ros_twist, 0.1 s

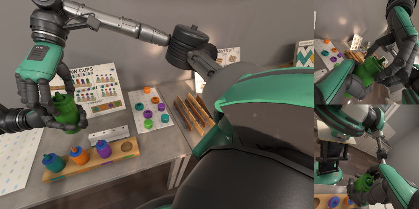R 413 -58 390, -1 6 -100, -63 77 5, 51, tips 15 19 124, 22 84 125, 4 85 125, -12 79 122, -28 81 109. L 378 -62 335, -94 -32 -9, -32 94 4, 11, tips 16 -27 122, 21 -59 123, 4 -48 121, -12 -53 120, -28 -67 108. Base. Head -44 42. Camera 67 -58 614, 52 -52 -68, -70 -72 1

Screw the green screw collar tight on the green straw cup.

right_twist: {linear: {x: -0.010, y: 0.006, z: 0.004}, angular: {x: -0.05, y: 0.07, z: -0.59}}
right_gripper: {position: 0.036}
right_thumb: {thumb_x: 0.000, thumb_y: -0.030, thumb_z: 0.010}
right_index: {index_x: 0.001, index_y: 0.020, index_z: 0.009}
right_middle: {middle_x: 0.009, middle_y: 0.020, middle_z: 0.010}
right_ring: {ring_x: 0.000, ring_y: 0.000, ring_z: 0.000}
right_little: {little_x: 0.000, little_y: 0.000, little_z: 0.000}
left_twist: {linear: {x: -0.001, y: -0.009, z: -0.003}, angular: {x: -0.04, y: -0.05, z: 0.14}}
left_gripper: {position: 0.000}
left_thumb: {thumb_x: 0.000, thumb_y: 0.000, thumb_z: 0.000}
left_index: {index_x: 0.000, index_y: 0.000, index_z: 0.000}
left_middle: {middle_x: 0.000, middle_y: 0.000, middle_z: 0.000}
left_ring: {ring_x: 0.000, ring_y: 0.000, ring_z: 0.000}
left_little: {little_x: 0.000, little_y: 0.000, little_z: 0.000}
cmd_vel: {linear: {x: 0.000, y: 0.000}, angular: {z: 0.00}}
head: {pan: 0.00, tilt: 0.00}
